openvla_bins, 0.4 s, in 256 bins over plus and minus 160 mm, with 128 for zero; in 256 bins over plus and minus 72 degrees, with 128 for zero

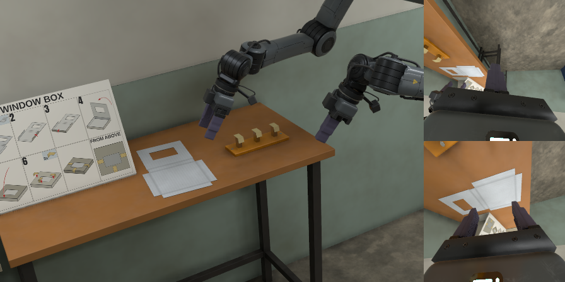R -14 -35 1790, -39 86 32, 22 42 -88, 74. L 291 -12 1618, -45 80 39, 3 45 -89, 0. Base. Camera 1709, -9 -89 -45

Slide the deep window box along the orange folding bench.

129 139 134 128 128 128 201 130 139 134 128 128 128 4 128 128 128
